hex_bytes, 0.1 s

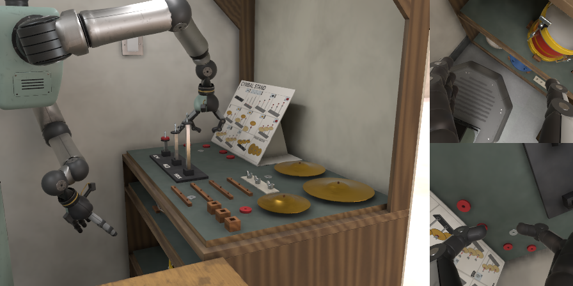R -34 331 1515, -1 99 12, -100 -1 3, 39, tips 0 -29 129, 23 103 129, 0 28 131, -23 102 129. L -397 603 1278, 36 83 42, 82 -6 -57, 126, tips 0 76 145, 23 -74 147, 0 -74 147, -23 -74 147. Base. Camera 1254, 0 24 97, 100 1 0

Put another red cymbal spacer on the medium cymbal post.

800800800800800800B0C80080080080080080080080080080080080080080080080080080000080080080080080080080080080080080080083E7ED876
